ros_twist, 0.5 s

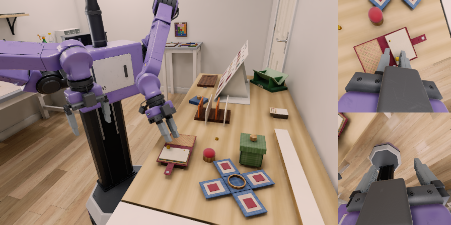R 367 -211 977, 0 0 -100, 0 -100 0, 94. L 488 12 879, 54 2 -84, 2 -100 -1, 26. Base. Camera 961 -382 1303, -68 56 -47, 66 75 -5

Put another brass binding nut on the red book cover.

right_twist: {linear: {x: 0.000, y: 0.000, z: 0.000}, angular: {x: 0.00, y: 0.00, z: 0.00}}
right_gripper: {position: 0.094}
left_twist: {linear: {x: 0.064, y: 0.194, z: 0.003}, angular: {x: 0.03, y: 0.58, z: -0.17}}
left_gripper: {position: 0.026}
cmd_vel: {linear: {x: 0.000, y: 0.000}, angular: {z: 0.000}}
